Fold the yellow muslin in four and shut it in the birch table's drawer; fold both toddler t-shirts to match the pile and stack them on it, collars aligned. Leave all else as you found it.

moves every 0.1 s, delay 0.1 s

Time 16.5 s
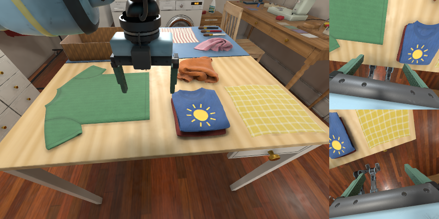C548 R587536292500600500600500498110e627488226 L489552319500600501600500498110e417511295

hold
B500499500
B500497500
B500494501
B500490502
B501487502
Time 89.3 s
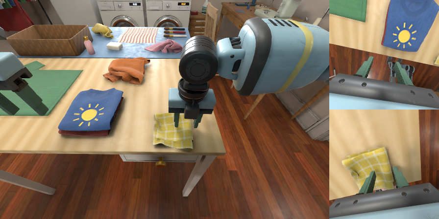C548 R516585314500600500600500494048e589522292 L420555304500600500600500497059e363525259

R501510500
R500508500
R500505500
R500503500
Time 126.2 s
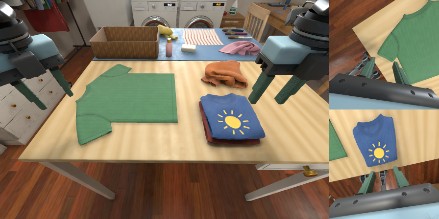C548 R556550307500600500600500497050e620510267 L434553311500600500566500575050e372512267

B516531500
B515529499
B514527499
B513526500
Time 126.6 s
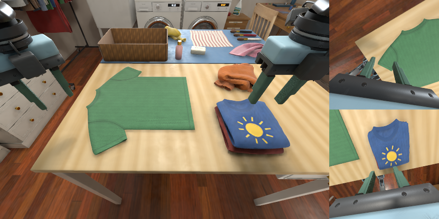C548 R556550307500600500600500497050e619510268 L434553311500600500566500575050e371512268

B512524500
B511522500
B510520500
B509518500
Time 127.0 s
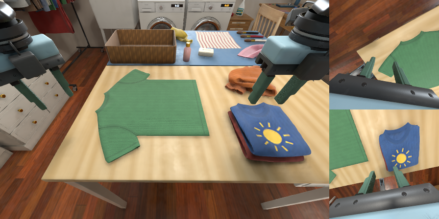C548 R556550307500600500600500497050e620510268 L434553311500600500566500575050e372512267

B508516500
B506513500
B505511500
B504509500
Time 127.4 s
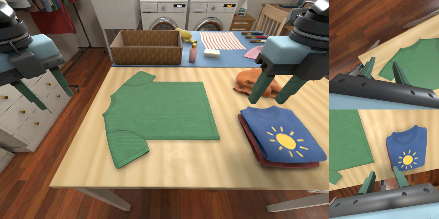C548 R556550307500600500600500497050e621510267 L434553311500600500566500575050e373512267

B504507500
B503504500
hold
hold
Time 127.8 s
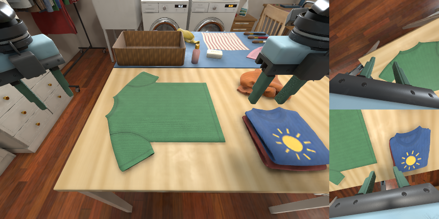C548 R556550307500600500600500497050e621510267 L434553311500600500566500575050e373512267

hold
hold
hold
R498503500500496500500 L506503496500497500500
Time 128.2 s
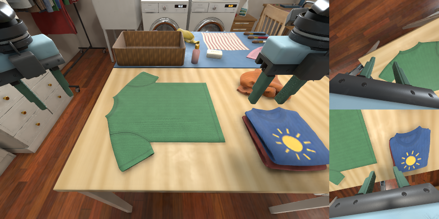C548 R556550307500600500600500497050e620510267 L434553311500600500566500575050e372512267

R496505500500492500500 L512507492500494500500
R495507500500489500500 L517509489500492500500
R494508500500488500500 L519510487500491500500
R494509500500486500500 L522511485500490500500
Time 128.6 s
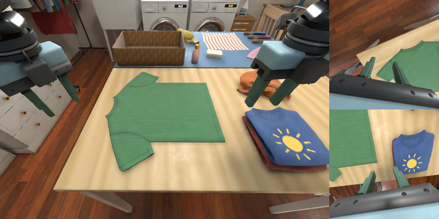C548 R554553307500600500599500512050e620512269 L440556307500600500558500582050e374512269

R493509500500485500497 L523512484500489500500
R493510500500485500500 L525513484500488500500
R492511500500484500500 L525514483499488500500e511504514
R492511501500483500500 L526514483499488500500
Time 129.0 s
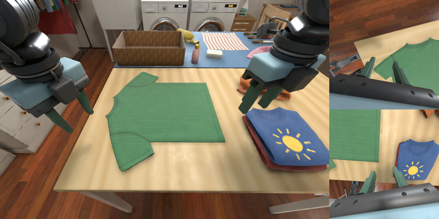C548 R552557307500600500595500531047e619514271 L449561301499600500545500589050e377511272

R492512501500483500500 L526515483500487499500
R492511500500483500500e496503505 L525515484500488499500
R492511499500483500500e496503505 L523515486500488500500
R493511500500483500500e496504505 L522514488500489500500
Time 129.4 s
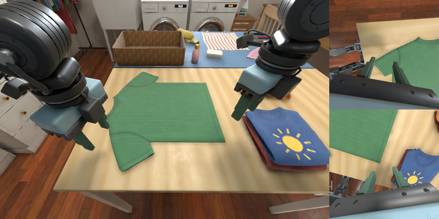C548 R548562307500600500582500557047e616516274 L461568293500600500525500597050e385511280

R494512500500483500500 L520514489500490500500
R494512500500483500500 L517514492500491500500
R493512500500483500500 L515514495500493500500
R492512500500483500500 L513515497500494500500
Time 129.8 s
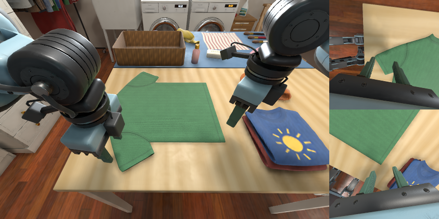C548 R545567307500600500564500576047e615519276 L469574290499600500512500599050e393512285

R492513499500482500500 L511516499500494499500
R492513499500481500500 L509516499500495499500e510502506
R493513499500480500500 L508516500500496500500e510504507
R493513499500481500500 L507514500500496500500e507504506
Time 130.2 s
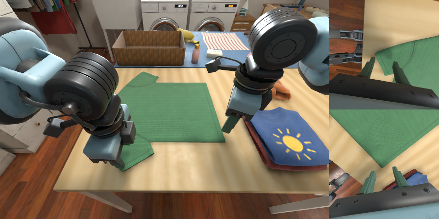C548 R542573307500600500540500592047e613522279 L473581289500600500504500600050e397513288

R494514500500482500500 L505511500500497500500e506505505
R494513500500484500500 L502506500
R495512500500486500500
R497512499500488500500
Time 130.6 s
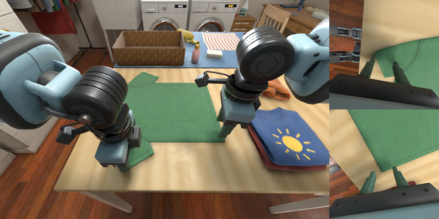C548 R539578307500600500519500598047e612525281 L475585289500600500502500600050e399515290

R498511499500490501500
R499511500500492501500
R500510500500494500500e501503500
R500509500500496500500e498501501
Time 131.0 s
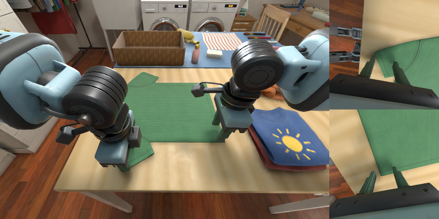C548 R539584307500600500504500600047e611528281 L474585289500600500502500600050e399515290

R500506500500497500500
R500504500
hold
hold
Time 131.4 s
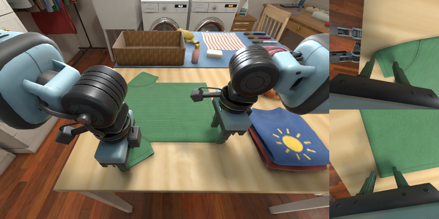C548 R539585307500600500501500600047e611528281 L474584289500600500502500600050e399515290

hold
hold
hold
R501500499
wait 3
R500503500 L500503500
R500506500 L500506499
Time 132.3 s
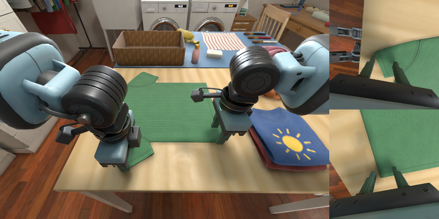C548 R539585307500600500501500600047e611529281 L474584289500600500502500600050e399515290

R500508500 L500508499
R500508500 L500508499
R500508500 L500507499
R500507500 L500506499
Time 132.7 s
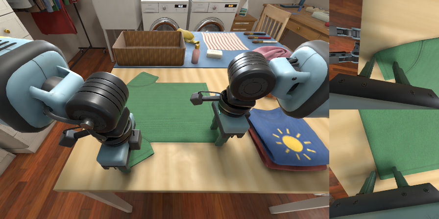C548 R539589307500600500501500600047e611530281 L474588289500600500502500600050e399517291

L500504500
hold
hold
R500503501499500500495 L500502501500500500495
R500503502499500500491 L500502502500500500490
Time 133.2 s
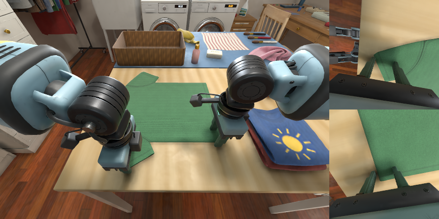C548 R539589307500600501502499600046e612531282 L474588289500600500502500600049e399517291

hold
R500503501499500500496 L500502502499500500497
R500503502 L500502503
R500503502499500500496 L500502503500500500496
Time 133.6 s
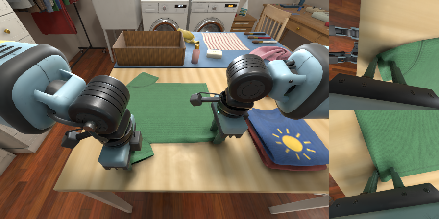C548 R539589308500600501502499600034e611531282 L475588290500600500502500600037e399518291

R500503502 L500502503
R500503502499500500497 L500502503500500500496
R500503503
R500503502499500500496 L500502503500500500495
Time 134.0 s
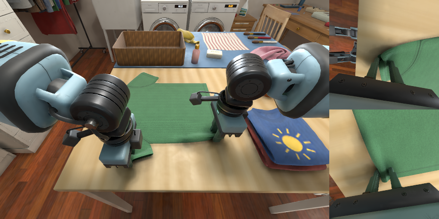C548 R539589309500600501502499600026e611531282 L475588290500600500502500600029e399518291

R500503502 L500502504
R500503502500500500496 L500502503500500500496
L500503503
R500503502499500500496 L500502503500500500496
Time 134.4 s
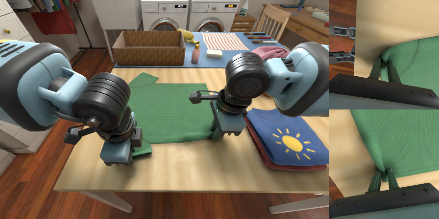C548 R539589309500600501502499600018e611531282 L475588291500600500502500600020e399518291

R500503503 L499502503
R500503503499500500496 L499503503500500500496
L500502503
R500503502500500500497 L500502503499500500496
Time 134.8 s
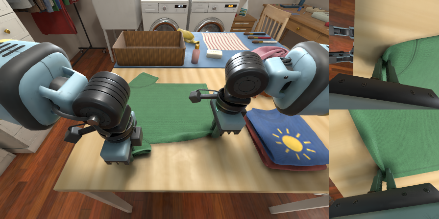C548 R539589310500600500502500600011e610531283 L475588292500600500502500600012e399518291

R500503503 L500503504
R500503503500500500497 L499502503500499500497
L499502503
R501503502 L500503503
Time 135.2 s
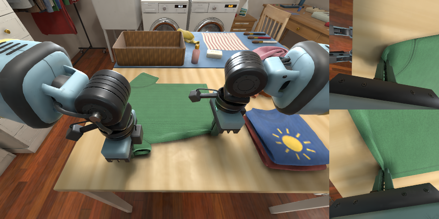C548 R539589311499600501502499600004e610531283 L475588293500600500501500600004e399518291

R501503503 L500503503
L499502503
R500503502499500499490 L499503503500500500490
hold
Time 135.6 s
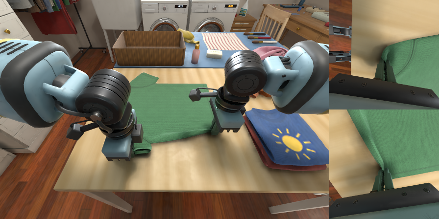C548 R539589312499600501502499600004e610531283 L475588294500600500501500600004e399518291

hold
hold
hold
R501500502 L500495503
R502497502 L500488505e500489497
